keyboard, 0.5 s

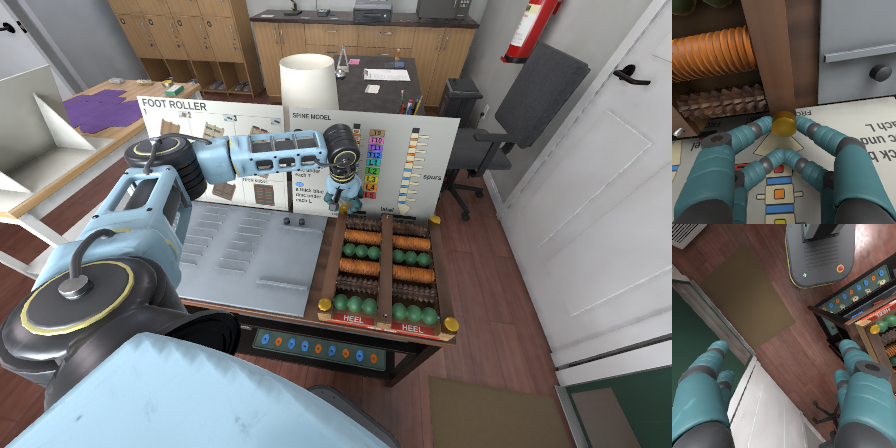R 396 285 -23, 0 100 0, -74 0 67, 112, tips 19 -66 131, 19 66 131, -19 66 131, -19 -66 131. L 26 472 489, 7 96 26, -95 -1 31, 19, tips 19 17 130, 19 -17 130, -19 -5 126, -19 5 126. Base. Head 33 49. Camera 548, 0 75 66, 100 0 0

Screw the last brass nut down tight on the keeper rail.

L> d10 f2 s14 k3 e62 j4 x15 thumb 0 1 1 index 0 -2 2 middle 0 -1 1 ring 0 3 2
